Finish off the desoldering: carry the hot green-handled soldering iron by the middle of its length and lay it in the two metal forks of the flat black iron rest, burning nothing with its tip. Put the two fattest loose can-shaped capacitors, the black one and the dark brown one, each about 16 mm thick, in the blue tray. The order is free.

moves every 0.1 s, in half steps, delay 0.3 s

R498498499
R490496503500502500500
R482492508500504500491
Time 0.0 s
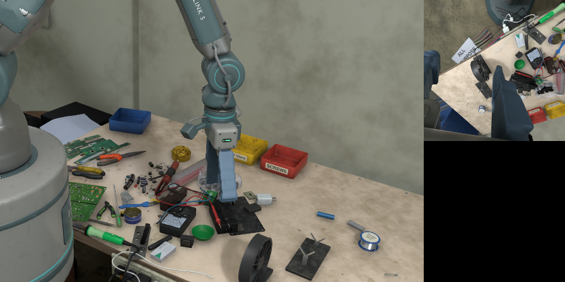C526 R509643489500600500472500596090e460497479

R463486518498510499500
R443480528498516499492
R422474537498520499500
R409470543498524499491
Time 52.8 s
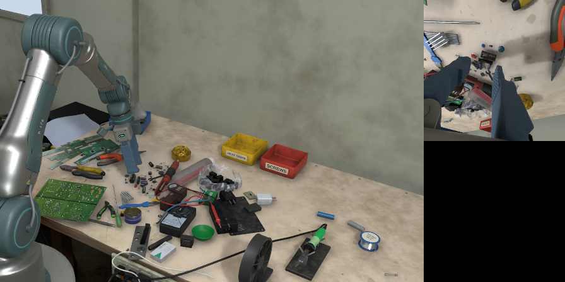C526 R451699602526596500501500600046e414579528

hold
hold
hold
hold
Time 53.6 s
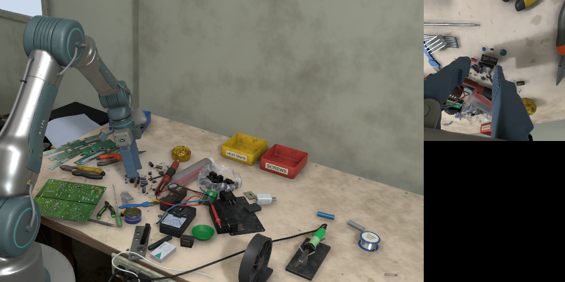C526 R451702601526597500501500600046e415580529

hold
R498500499500500500497
R498504499500502500500
R496506500500504500495
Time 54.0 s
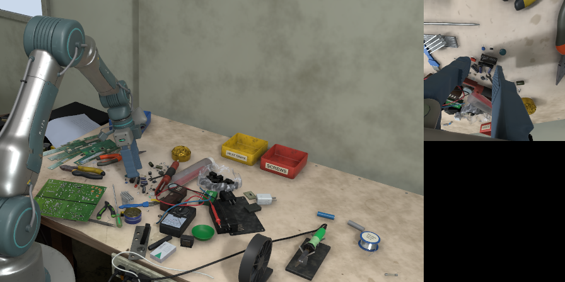C526 R451702601526597500501500600046e415580529

R496508500
R498508499
R499508497
R499508497
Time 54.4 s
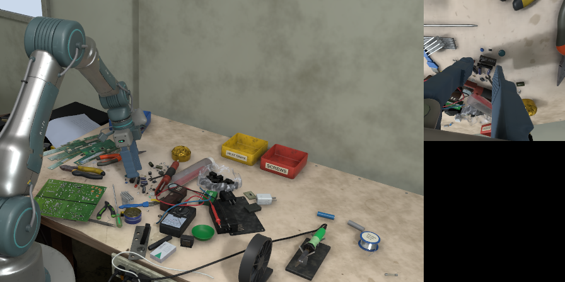C526 R451703602526597499503500600041e415581530

R498508499
R498508499
R499508497
R500508496
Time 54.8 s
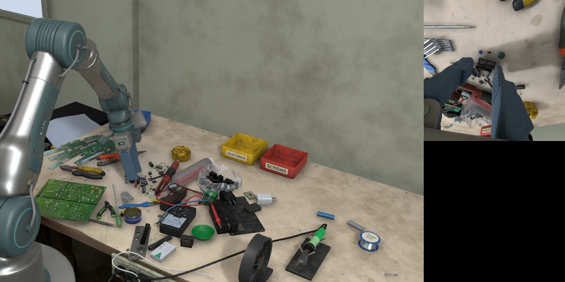C526 R451706602526597499503500600041e415582531

R499508497
R498508499
R498508499
R499498497
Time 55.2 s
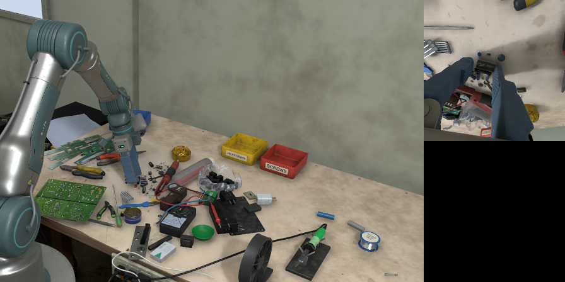C526 R451708602526597499503500600041e415583532

hold
hold
hold
hold
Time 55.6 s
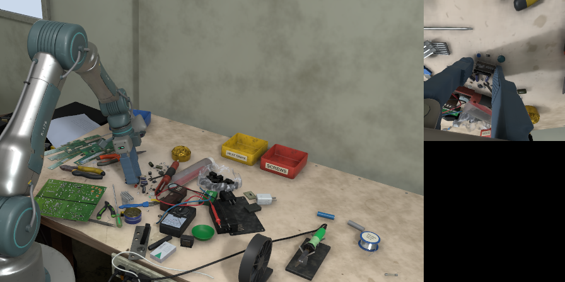C526 R450709602526597499503500600041e416584533

hold
R501498498500500500483
hold
hold
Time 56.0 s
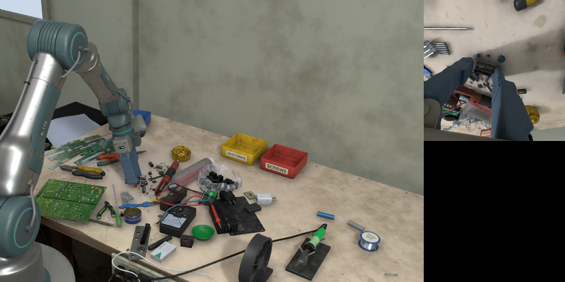C526 R450709602526597499503500600041e416584533

R501498498501502498500
hold
R498498499
hold
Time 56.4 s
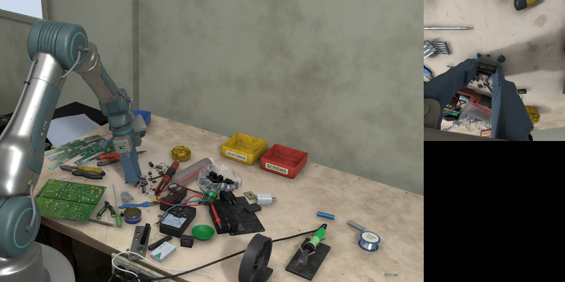C526 R451709602526597499503500600033e416584533

hold
R499486497
R498472499
R496450505500496500500
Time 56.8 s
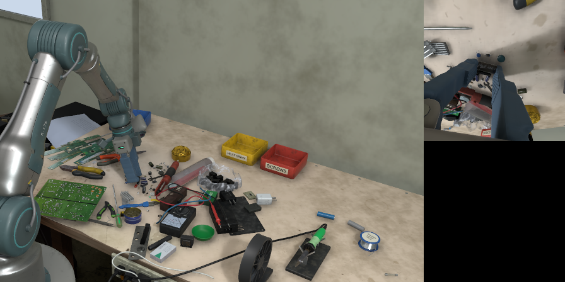C526 R451709602526596499503500600033e416584533

R494434517501492498500
R488426543502484494500
R480432570501474492500
R473444588500464489500
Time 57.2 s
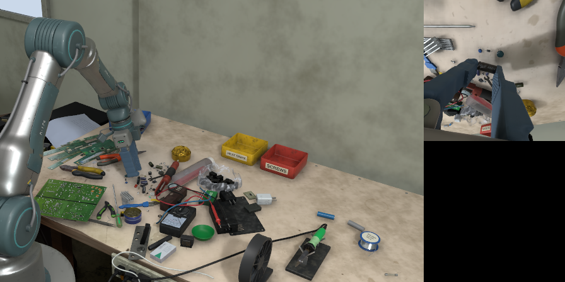C526 R450702603526596499502500600033e415582531

R472456598503460486500
R470468602506456485500
R471476605507452486500
R471486605510450485500
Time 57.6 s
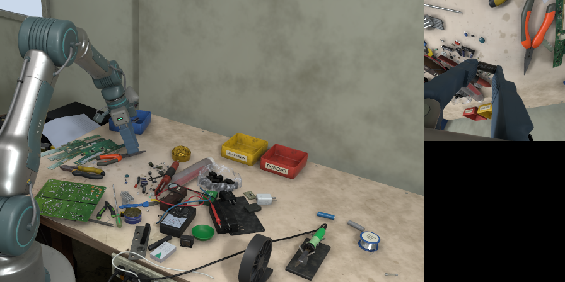C526 R446689618532595505481501598033e411582531

R469492606512448485500
R467494605512448485500
R467494605513448488500
R469496606515448489500
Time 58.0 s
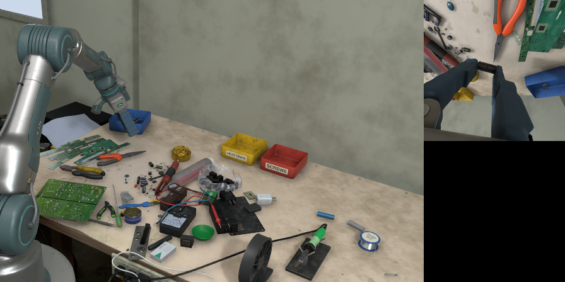C526 R440685640537590521450501586033e407588539

R469496606516448491500
R465494604518450492500
R465494604517450494500
R470502604517452494500
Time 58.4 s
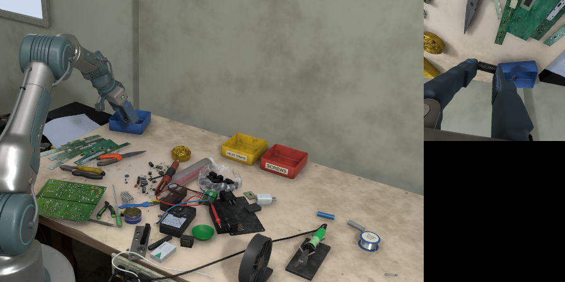C526 R434685663534585541422501562033e405596545

R475512600517456496500
R486522582514466497500
R494526562511478500500
R500524540506488500500
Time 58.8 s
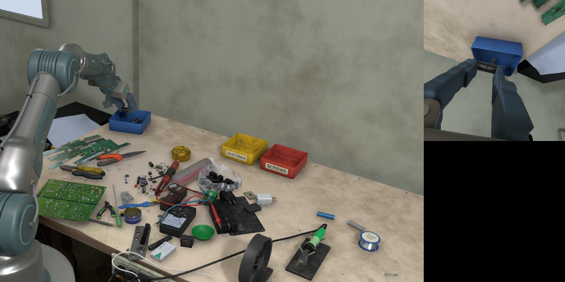C526 R427685684520578559405501532033e406607553

R502516522504494500500
R501506509
R500498500502500501500
hold
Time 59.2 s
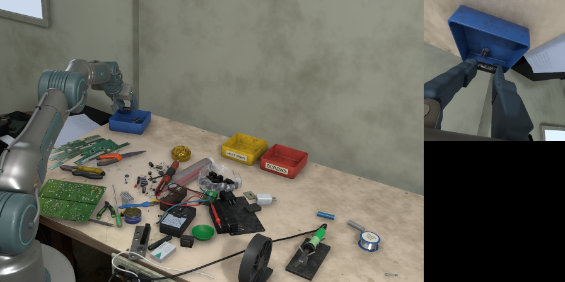C526 R426691697512575565402500518033e408623561

hold
hold
R498510499
R499522502
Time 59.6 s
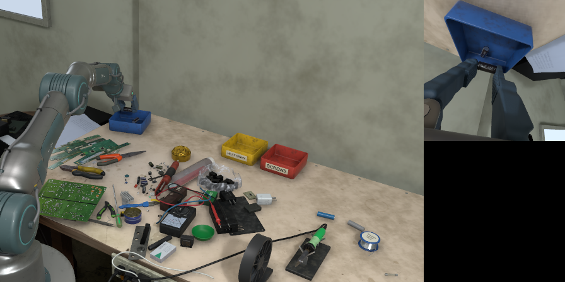C526 R426691698511574566402500517033e408625561

R500542504
R502550505
R501550503
R498538499
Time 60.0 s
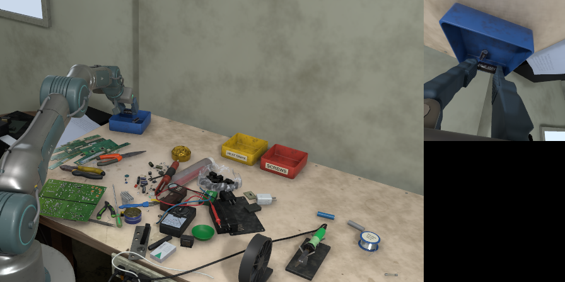C526 R426695698511574566402500517033e408627562

R497520497
R499508497500500500510
R499500497500500500506
hold
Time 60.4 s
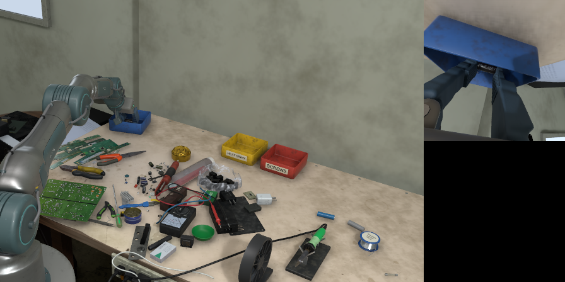C526 R426705699511574566402500517033e409634564

hold
hold
R500496496
hold
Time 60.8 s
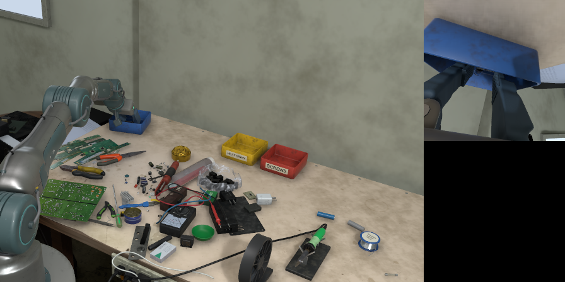C526 R426706699511574566402500517039e409635564

hold
hold
hold
hold
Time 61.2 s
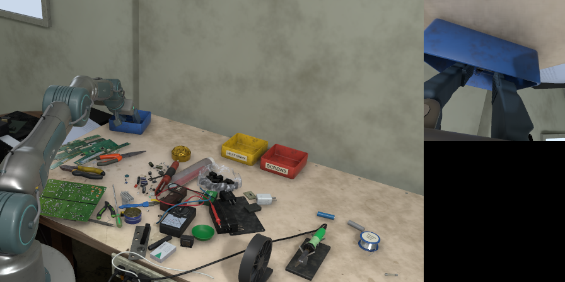C526 R426706699511574566402500517039e409635564

R498496495
hold
hold
hold
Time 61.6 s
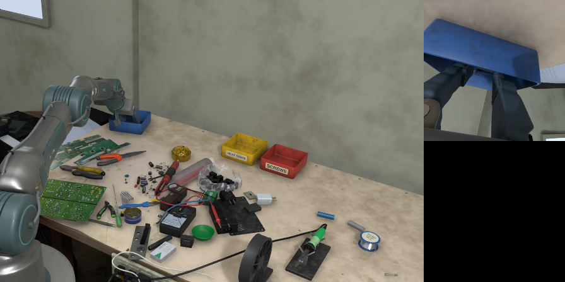C526 R426706699511574566402500517039e409635564

R500486496
R499472491
R497446486
R495428479500500500504
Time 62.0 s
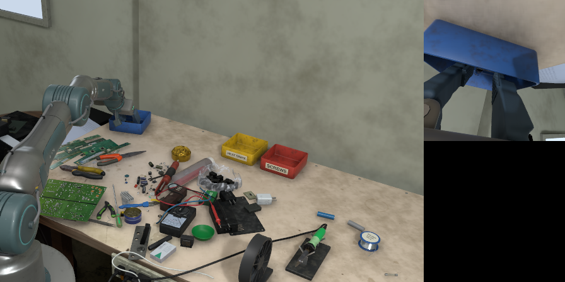C526 R426706699511574566402500517039e409634564

R493414463496500500500
R489412443493500502510
R486418424489500502500
R484430411487500501506
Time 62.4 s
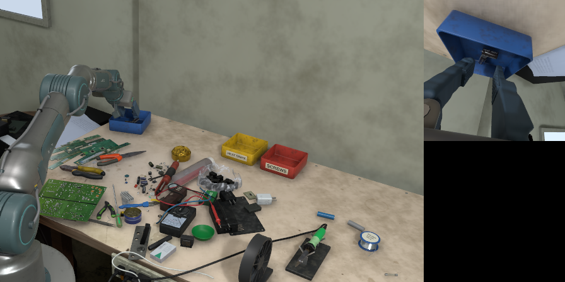C526 R426694696511574566402500517040e408626562

R483442404484500503500
R483446404484500503504
R486454418484500503500
R489464434487500501500
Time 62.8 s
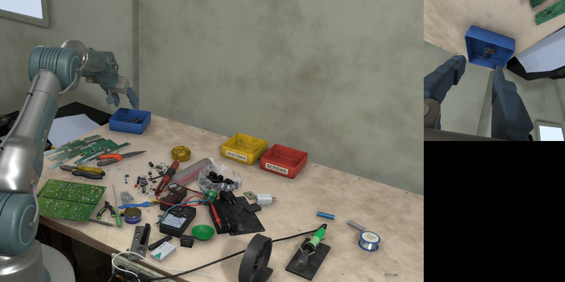C526 R423679681511579560402500517055e407604552

R492476454491500501500
R494484470
R497490486497500501500
hold
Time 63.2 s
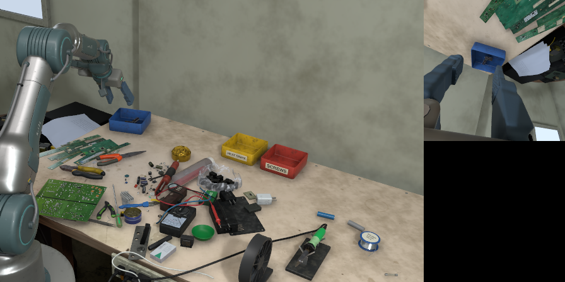C526 R420671665509584553402500517059e406590540

hold
hold
hold
hold
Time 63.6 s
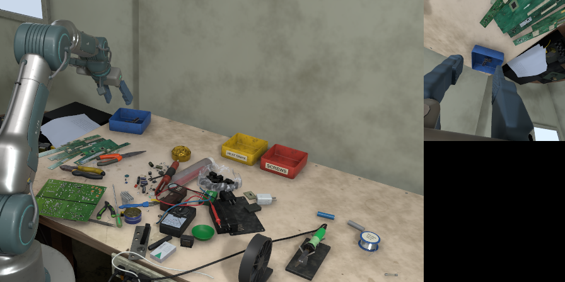C526 R420669663509585552402500517059e405587538

hold
hold
hold
hold
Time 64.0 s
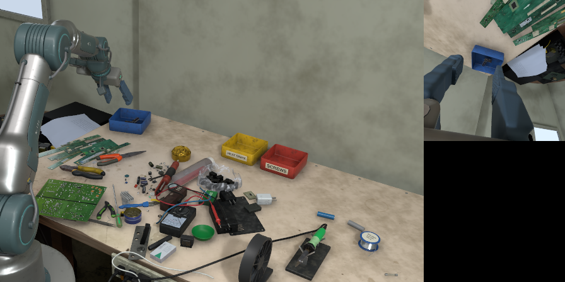C526 R420669663509585552402500517059e405587538

hold
hold
hold
hold
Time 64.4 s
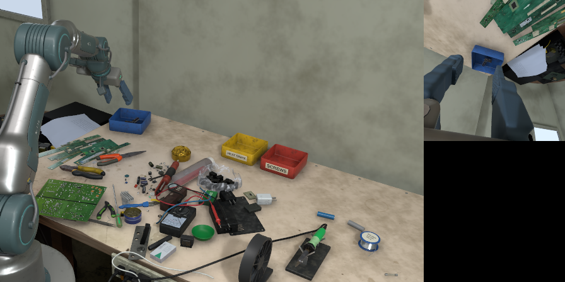C526 R420669663509585552402500517059e405587538

hold
hold
hold
hold
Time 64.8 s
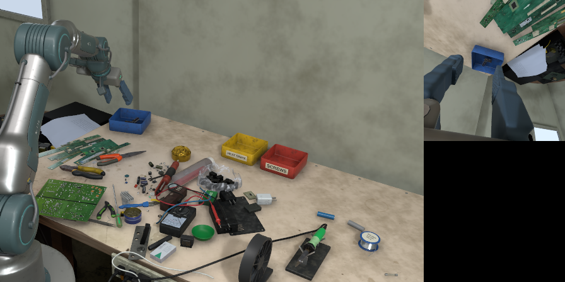C526 R420669663509585552402500517059e405587538

done
